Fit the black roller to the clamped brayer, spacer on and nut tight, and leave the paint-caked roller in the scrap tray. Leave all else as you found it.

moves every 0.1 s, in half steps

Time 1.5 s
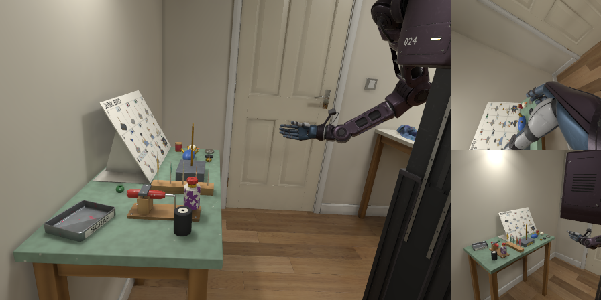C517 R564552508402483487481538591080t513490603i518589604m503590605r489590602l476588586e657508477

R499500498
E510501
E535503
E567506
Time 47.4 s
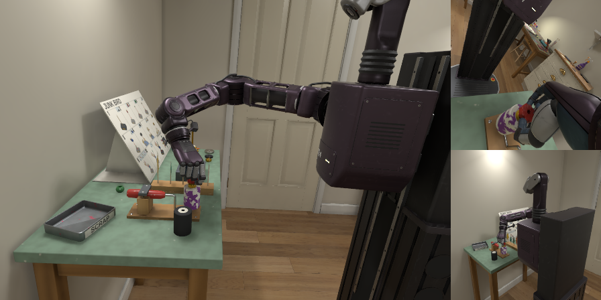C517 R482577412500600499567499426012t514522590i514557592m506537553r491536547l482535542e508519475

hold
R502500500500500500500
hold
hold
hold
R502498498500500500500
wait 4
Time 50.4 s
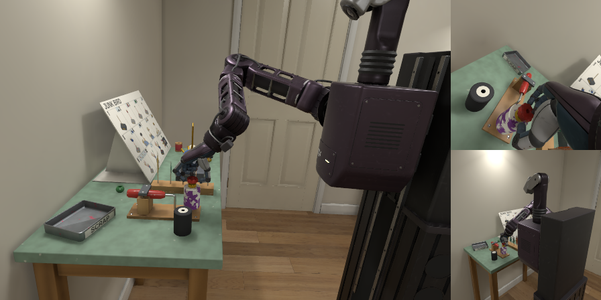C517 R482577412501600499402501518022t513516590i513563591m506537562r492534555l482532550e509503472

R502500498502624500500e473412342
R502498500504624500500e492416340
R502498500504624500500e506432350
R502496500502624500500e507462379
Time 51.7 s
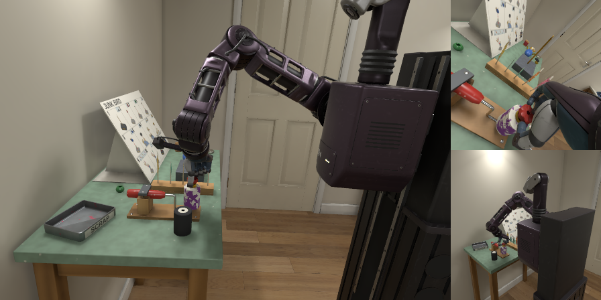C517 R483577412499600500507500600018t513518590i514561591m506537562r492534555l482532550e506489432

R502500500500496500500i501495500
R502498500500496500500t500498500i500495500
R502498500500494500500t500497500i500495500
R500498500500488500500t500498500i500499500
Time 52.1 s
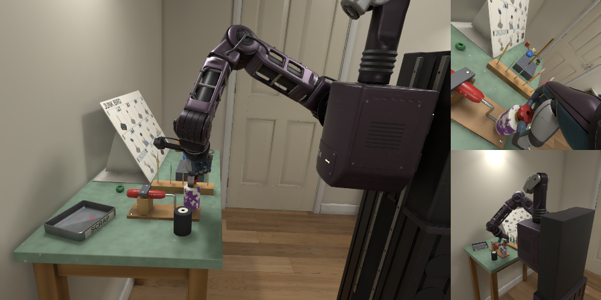C517 R483577412500600500504500600017t514517590i514556592m506537562r492534555l482532550e506489432

R500500498500470500500t500504499i500497498l500501499e501498510
R502500498500450500500t500508498i501494497m500500497r500500497l501500498
R502500498500420500500t500509498i501493497
R502498500500400502500t500508498i501491497l501500498
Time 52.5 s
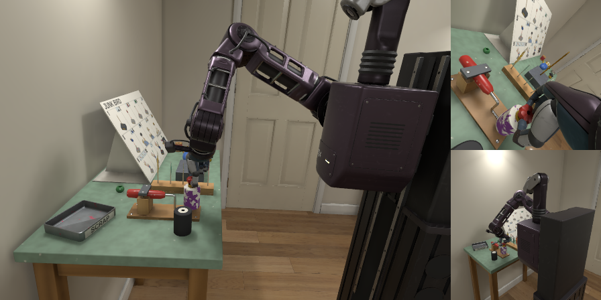C517 R482577412500600500467500594013t514520590i515555591m506537559r492534553l483532548e507487435

R502498500500386502500t501509498i502490497m500500497r500500498l501500498e513476547
R502498500500382500500t501509497i502490496r500500498e507494578
R500498500500380500500t500509497m500500497r500500498l500500498e502518610
R500500500500382500500m500500497r500500498l500500498e508528624
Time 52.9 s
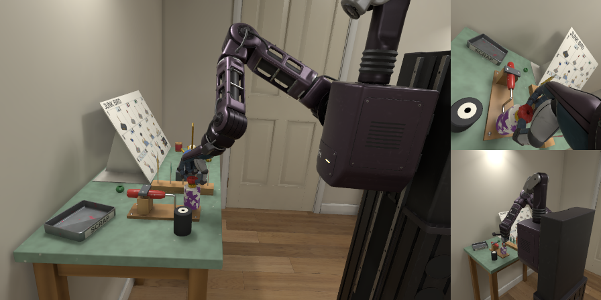C517 R482577412501600500411501545012t515521591i515555592m506537556r492534551l483533546e508485448

R502500500500382502500r500500498e517546639
R502500498500382500500e527570654
R502500500498382500500m500501498r500501498l500501499e539586653
R500500502498382500500e548572629
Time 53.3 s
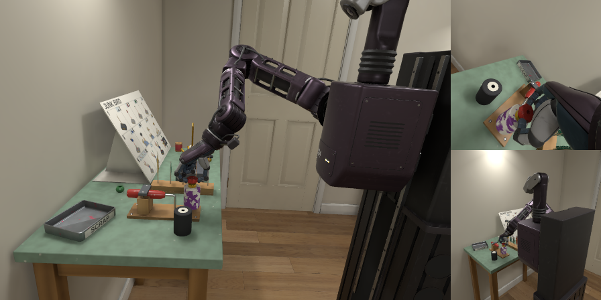C517 R482577412501600500404501471012t515522591i515556592m506537554r492534549l482533544e512496474

R502500502500384502500e543532580
R504500500500388500500
R502500500498412500500r500501499l500501499
R500498500496440500500
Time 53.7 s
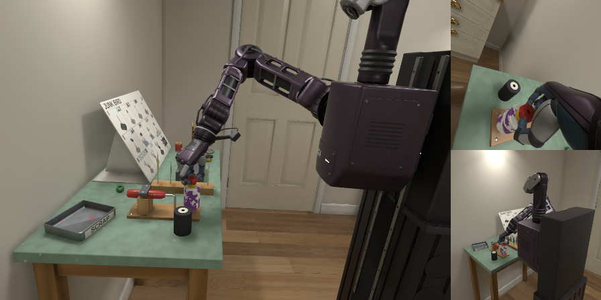C517 R482577412500600501442501418012t514522590i515557592m506538553r492535548l482534544e518495482

R500498502498460500500e498456464
R498498500500468500500
R500500500500470500500
R500498500500468500500
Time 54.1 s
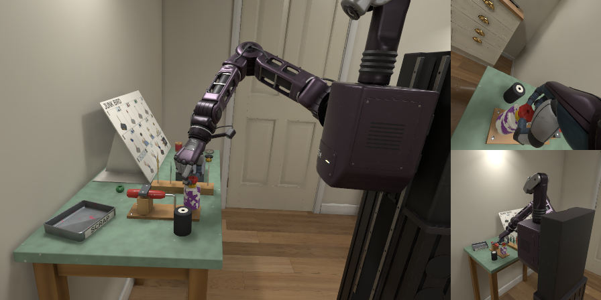C517 R482576412500600500462500408012t515522590i515556592m506538553r492536547l482535543e518494480

R500500500500464500500
R500500500500442500500
R500500500500416500500e485588514
R502500502500396498500
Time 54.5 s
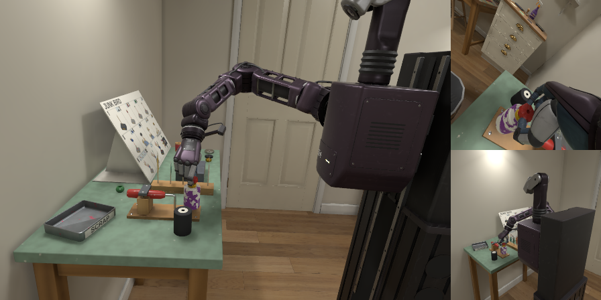C517 R482576412499600500502500400012t515522590i515557592m506538553r492536547l482535543e517509486

R502498500500386498500e457556454
R502498500500394498500
R502498500500410500500
R502500500500444500500
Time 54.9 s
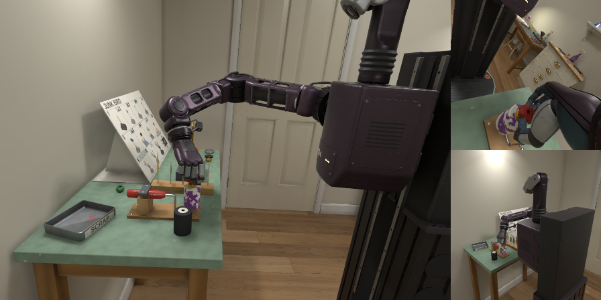C517 R482576412499600499562500421012t514522590i515557592m506538553r492536547l482535543e509517477

R500498500500474500500
hold
hold
R502500500500500500500
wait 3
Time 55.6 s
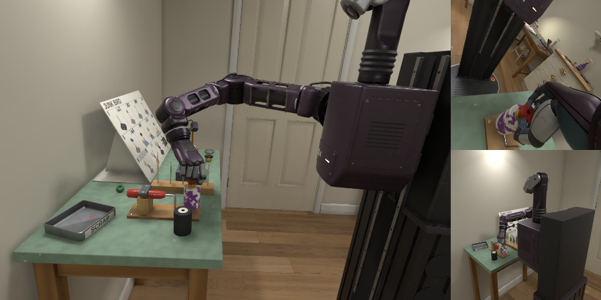C517 R482576412499600499567499426012t514522590i515556592m506538553r492536547l482535543e508518475

hold
R502498498500500500500
hold
hold
Rt500507497i502488494
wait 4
R502498500502502500500t500505498i501492497
R500498500502508500500t500501499i500497499
R500498500502522500500t500499500i500501500
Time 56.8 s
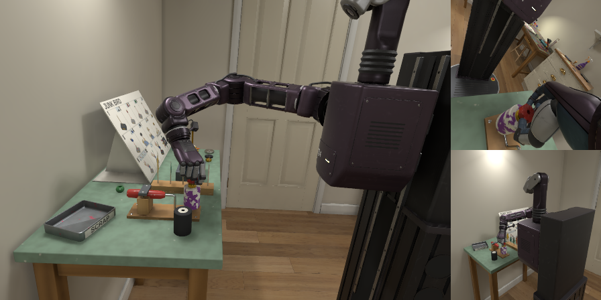C517 R482576412500600499566500425013t514522590i514557592m506538553r492536547l482535543e508518475

R500498500500540500500t500496500i500503500
R500500500500570500500t500494501i500505499e531482547
R500500500500598500500t499494500i499505499m500499504r500499504l500499503
R502500500500612500500t500497500i499505500m500498506r500499503
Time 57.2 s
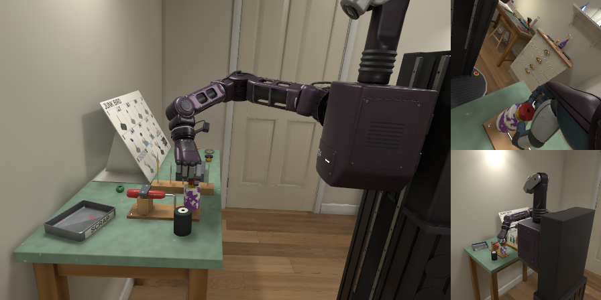C517 R482577412500600501531501405021t514516591i514562591m506537554r492535548l482534544e513515482

R502498498500612500500i500502500m500499506r500498504l501498503e538428532
R504498498498594500500i500499500m500500505r500499504l500499504
R502496496498574500500i500499500
R504498498498558500500m500500503r500501503e505422469
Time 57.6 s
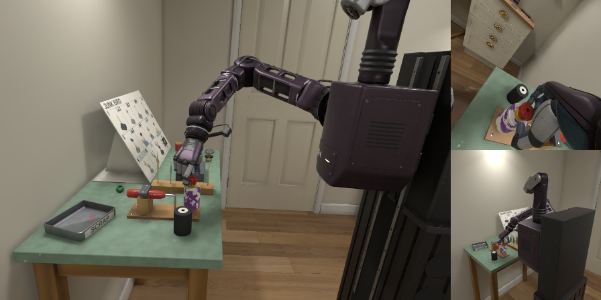C517 R482577412500600500469500405022t514515591i514563591m506536561r492534553l482532549e518502485

R504498498500552498500r500500502e504448479
R506500497500556498500l501500501e505510511
R504502498500576498500e502576538
R498500502500600502500
